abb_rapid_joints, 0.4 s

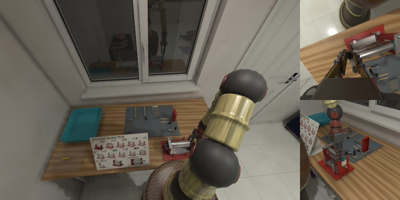R joints 59 10 43 114 1 13 160, 225 -321 180, 0 1 -100, 64 76 0, 22. Torso joints 382. Base. Camera 45 151 1092, 60 -31 -74, -46 -89 0
MoveAbsJ [59.1,10.3,43.1,114.2,1.2,12.5,159.9], vmax, fine, tool0;
g_MoveTo 22.1;
Set_torso [381.7];
Set_base [0.0,0.0,0.0];

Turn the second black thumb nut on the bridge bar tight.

MoveAbsJ [59.0,10.4,42.9,114.0,0.9,12.9,161.2], vmax, fine, tool0;
g_MoveTo 37.4;
Set_base [-0.3,0.0,0.0];
